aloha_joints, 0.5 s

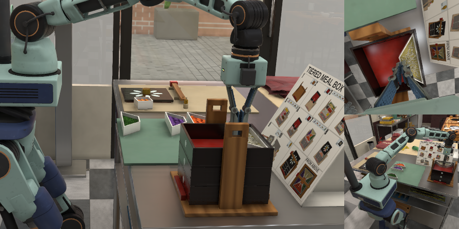R joints 17 66 -56 54 50 80 30, 542 -414 159, -1 -1 -100, 100 0 -1, 2. Torso joints 379. Base. Camera 193 -1682 578, 14 95 -28, 99 -13 5
[0.293, 1.160, -0.978, 0.940, 0.873, 1.390, 0.532, 0.02, 0.379, 0.000, 0.000, 0.000]

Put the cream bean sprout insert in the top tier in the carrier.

[0.290, 1.161, -0.980, 0.941, 0.870, 1.387, 0.534, 0.13, 0.379, 0.000, 0.000, 0.000]
